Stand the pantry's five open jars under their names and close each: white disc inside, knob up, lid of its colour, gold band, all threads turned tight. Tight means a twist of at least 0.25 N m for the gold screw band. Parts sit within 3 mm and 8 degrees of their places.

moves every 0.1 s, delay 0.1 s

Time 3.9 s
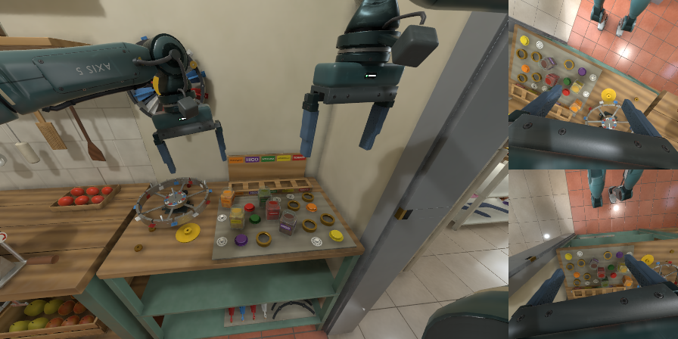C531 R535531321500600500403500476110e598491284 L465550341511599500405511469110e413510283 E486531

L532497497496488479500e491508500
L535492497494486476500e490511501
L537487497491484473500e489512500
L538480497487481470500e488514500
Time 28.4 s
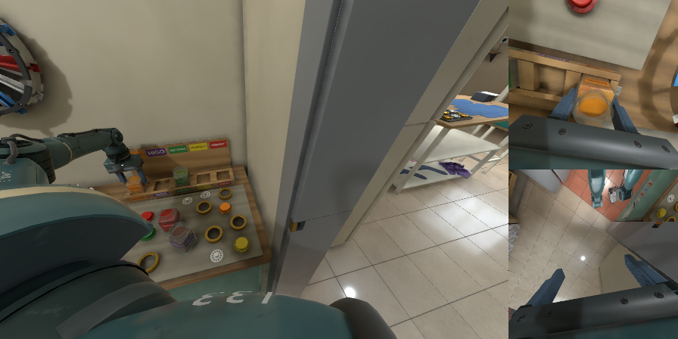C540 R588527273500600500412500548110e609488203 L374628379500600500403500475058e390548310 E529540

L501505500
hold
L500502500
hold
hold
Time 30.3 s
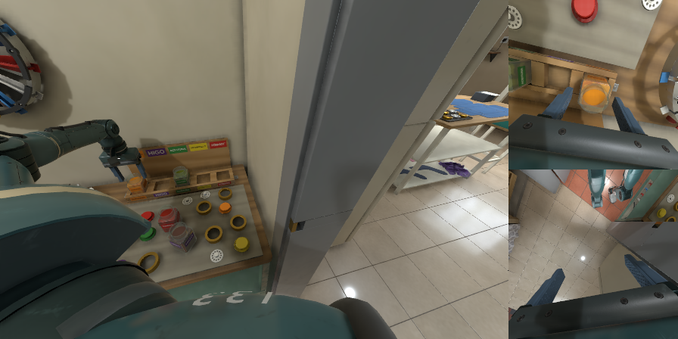C540 R588527273500600500412500548110e609488203 L376617378500600500403500476073e388545307 E529540

L528481478500501499500
L535490471
L541497466500501500500
L544501464500502500500
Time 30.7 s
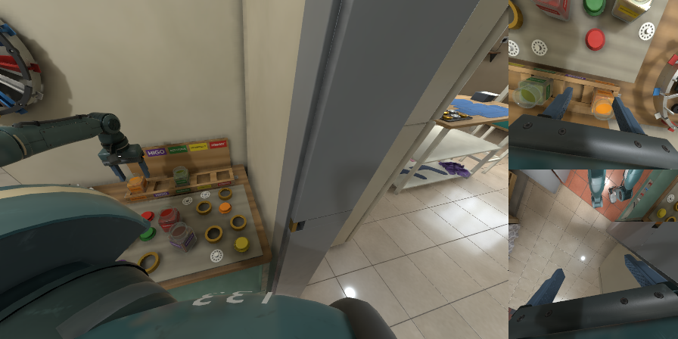C540 R588527273500600500412500548110e609488203 L389610367500600501403500477073e381537296 E529540

L544503464
L544503464499501499500e495495486
L544503464499502499500
L543504465
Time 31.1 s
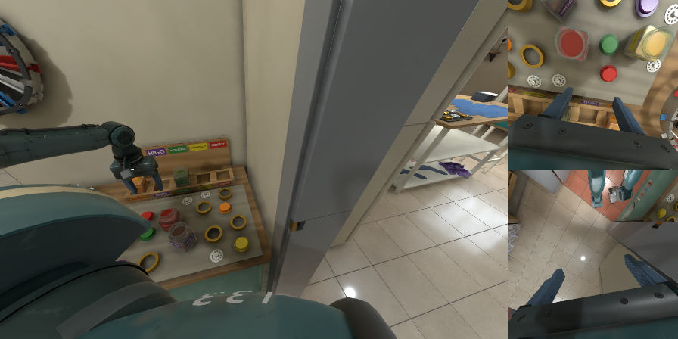C540 R588527273500600500412500548110e609488203 L406610354499600501402499479073e377533287 E529540

L539506467499501500500
L530508475
L519509485
L509506493
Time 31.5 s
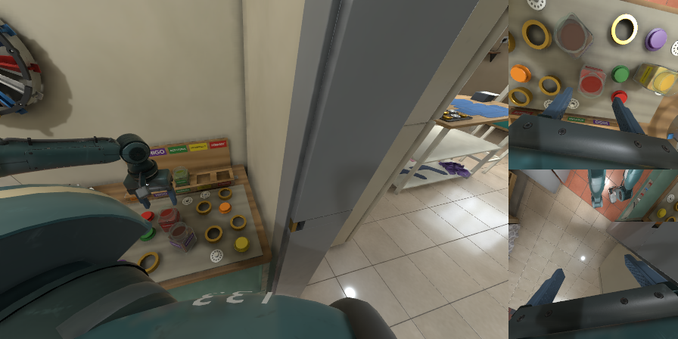C540 R588527273500600500412500548110e609488203 L423613339499600500402499481073e377532286 E529540

hold
hold
hold
hold
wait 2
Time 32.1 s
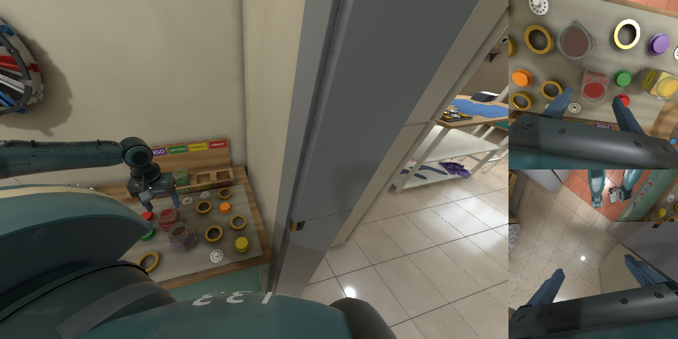C540 R588527273500600500412500548110e609488203 L425614338500600500402499481073e377532286 E529540

L499508500
L498516500
L499518500
L500517500501499500500
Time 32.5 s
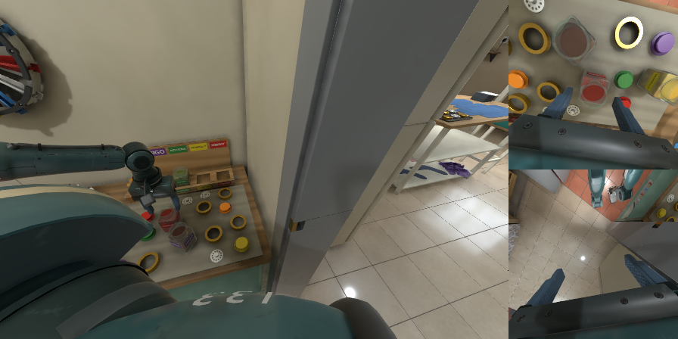C540 R588527273500600500412500548110e609488203 L424618338500600500402500481073e378532287 E529540

L500518499
L500518500
L500516500
L500514500
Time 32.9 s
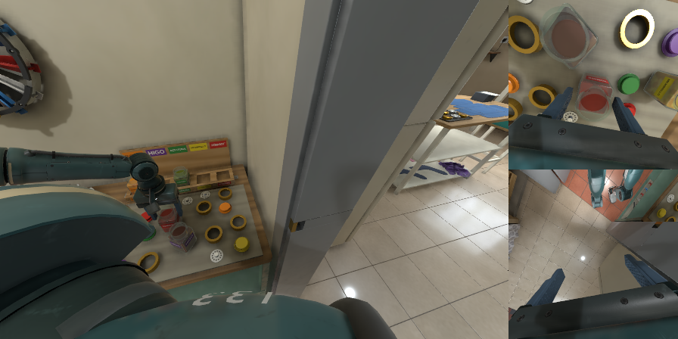C540 R588527273500600500412500548110e609488203 L424626338500600500402500480073e379534290 E529540

L500508500
hold
hold
L500500500500500500460
L500500500500500500460
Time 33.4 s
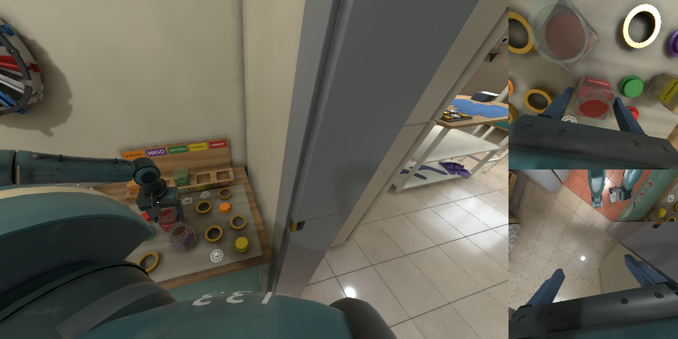C540 R588527273500600500412500548110e609488203 L424629338500600500402500480073e379535292 E529540

L500500500500500500460
L500500500500500500460
L500500500500500500490
L500500500500500500490
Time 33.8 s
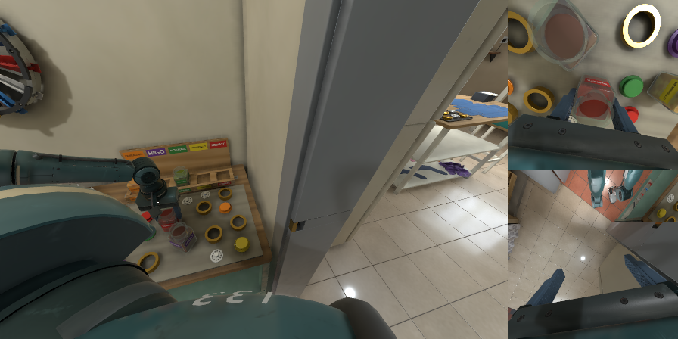C540 R588527273500600500412500548110e609488203 L424629338500600500402500480058e379535292 E529540

L501498501500500500490
L503490505
L508482513
L516482527
L524486541500499500500
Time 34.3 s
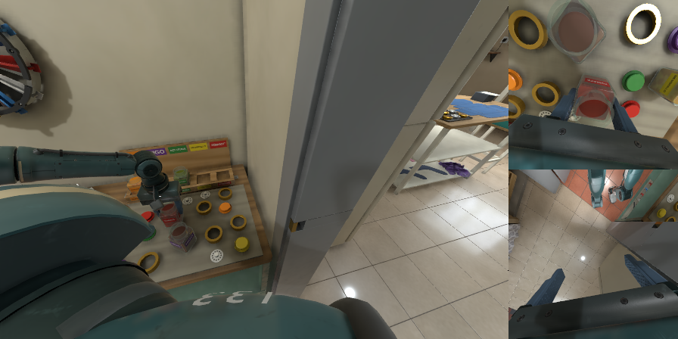C540 R588527273500600500412500548110e609488203 L427625342500600500402500480058e379535293 E529540

L529490550
L531493552500499500500
L532495552e533521540
L532496553501499500500e537516538
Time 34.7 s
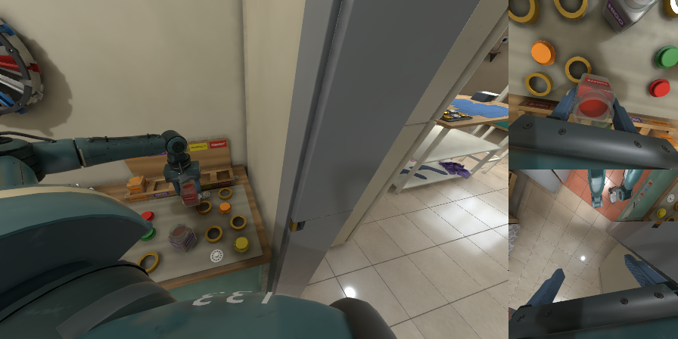C540 R588527273500600500412500548110e609488203 L439621364500600499402500479058e388545308 E529540

L531496553501498500500e542514537
L531496552e546513534
L531496552501499500500e552511532
L529498549e555507528
